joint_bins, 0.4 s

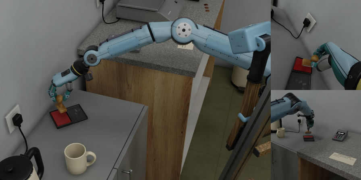R joints -42 69 37 51 -20 21 -21, 659 726 123, 4 21 -98, 17 96 21, 24, tips 15 29 124, 21 69 125, 4 67 125, -12 63 122, -27 65 109. Torso joints 619. Camera -557 971 1103, 71 -35 -61, -44 -90 1

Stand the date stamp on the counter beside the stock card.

128 126 128 130 128 128 129 24 128 128 128 128 128 128 128 128 128 128 128 128 128 128 128 128
